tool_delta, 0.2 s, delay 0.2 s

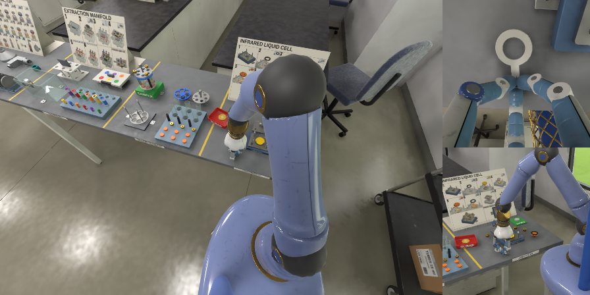R 58 687 396, 0 100 -1, 71 0 -71, 2, tips 0 -8 146, 8 5 146, -9 5 146. Base. Camera 702, 0 85 53, 100 0 0

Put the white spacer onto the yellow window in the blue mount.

R500500490500500499498t500505497i494496496m505497497 B500500500
